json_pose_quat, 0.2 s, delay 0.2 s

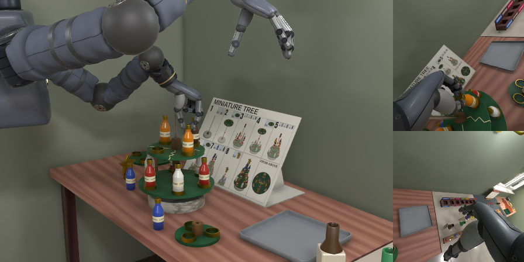R 554 -356 1294, 0 0 -100, 90 -45 0, 96, tips 15 -12 123, 21 106 124, 4 106 125, -13 107 122, -28 104 102. L 524 9 1049, 0 0 -100, -100 9 0, 10, tips 15 -32 125, 24 -57 126, 6 -57 125, -10 -40 65, -21 -39 59. Base. Camera 34 -1324 1409, 35 90 -26, 93 -36 0
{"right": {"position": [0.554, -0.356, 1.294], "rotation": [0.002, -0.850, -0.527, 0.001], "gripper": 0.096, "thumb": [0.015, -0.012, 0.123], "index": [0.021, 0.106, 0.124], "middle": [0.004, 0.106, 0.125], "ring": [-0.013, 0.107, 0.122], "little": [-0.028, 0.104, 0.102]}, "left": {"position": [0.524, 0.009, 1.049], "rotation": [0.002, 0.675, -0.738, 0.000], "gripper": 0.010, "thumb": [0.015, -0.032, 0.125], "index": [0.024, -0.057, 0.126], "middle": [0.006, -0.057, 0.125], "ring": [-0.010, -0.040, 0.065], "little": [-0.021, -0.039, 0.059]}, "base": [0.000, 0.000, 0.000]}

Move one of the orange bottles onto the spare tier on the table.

{"left": {"position": [0.524, 0.010, 1.061], "gripper": 0.000, "thumb": [0.016, -0.043, 0.122], "index": [0.023, -0.050, 0.123], "middle": [0.006, -0.054, 0.123], "ring": [-0.010, -0.040, 0.061], "little": [-0.021, -0.040, 0.055]}}
